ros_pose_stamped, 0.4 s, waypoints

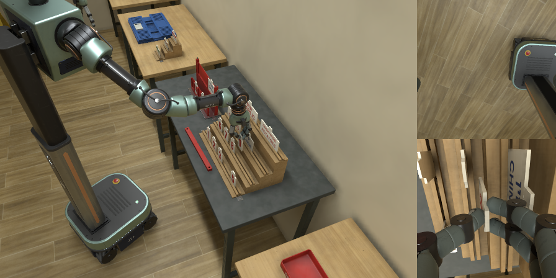R 463 -657 1003, 12 -5 -99, 91 -40 13, 0, tips 0 -9 145, 12 8 146, -12 7 146. L 417 476 1180, 0 0 -100, 0 -100 0, 126, tips 0 75 145, 12 -74 147, -12 -74 147. Base. Camera -338 -1252 1983, 50 50 -71, 70 -71 0
right_pose: {position: {x: 0.4628, y: -0.6570, z: 1.0032}, orientation: {x: 0.836, y: 0.544, z: 0.037, w: 0.055}}
right_gripper: {position: 0.0000}
right_thumb: {thumb_x: 0.0000, thumb_y: -0.0090, thumb_z: 0.1450}
right_index: {index_x: 0.0115, index_y: 0.0082, index_z: 0.1462}
right_middle: {middle_x: -0.0115, middle_y: 0.0074, middle_z: 0.1465}
left_pose: {position: {x: 0.4168, y: 0.4761, z: 1.1805}, orientation: {x: -1.000, y: 0.000, z: 0.001, w: 0.000}}
left_gripper: {position: 0.1261}
left_thumb: {thumb_x: 0.0000, thumb_y: 0.0751, thumb_z: 0.1454}
left_index: {index_x: 0.0115, index_y: -0.0741, index_z: 0.1465}
left_middle: {middle_x: -0.0115, middle_y: -0.0741, middle_z: 0.1465}
base: {forward: 0.0000, left: 0.0000, turn_left: 0.000}

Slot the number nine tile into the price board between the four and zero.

right_pose: {position: {x: 0.5341, y: -0.5269, z: 1.0480}, orientation: {x: 0.836, y: 0.543, z: 0.044, w: 0.068}}
right_thumb: {thumb_x: 0.0000, thumb_y: -0.0023, thumb_z: 0.1421}
right_index: {index_x: 0.0115, index_y: 0.0030, index_z: 0.1439}
right_middle: {middle_x: -0.0115, middle_y: 0.0009, middle_z: 0.1438}
left_pose: {position: {x: 0.4174, y: 0.4767, z: 1.1802}, orientation: {x: -1.000, y: 0.000, z: 0.001, w: -0.001}}
base: {forward: 0.0000, left: -0.0001, turn_left: 0.000}
